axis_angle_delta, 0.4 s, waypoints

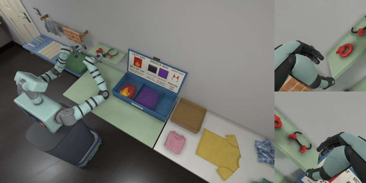R 635 -114 412, 42 1 -91, 91 0 42, 44, tips 13 11 104, 18 67 105, 3 68 105. L 634 107 413, 42 1 -91, -91 0 -42, 44, tips 13 -11 105, 18 -68 105, 3 -68 105. Base. Camera -82 -884 1385, 49 27 -83, 50 -87 1

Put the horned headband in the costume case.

right position: 0.2 1.4 0.0; rotation: -0.99 0.17 -0.01 0.7; gripper: 4.4; thumb: 0.0 0.0 0.0; index: 0.0 -0.1 0.0; middle: 0.0 0.0 0.0
left position: 0.2 1.4 -0.3; rotation: -0.99 0.16 0.00 0.7; gripper: 4.5; thumb: 0.0 0.1 0.0; index: 0.0 0.0 0.0; middle: 0.0 0.0 0.0
base: 1.1 6.1 -0.6
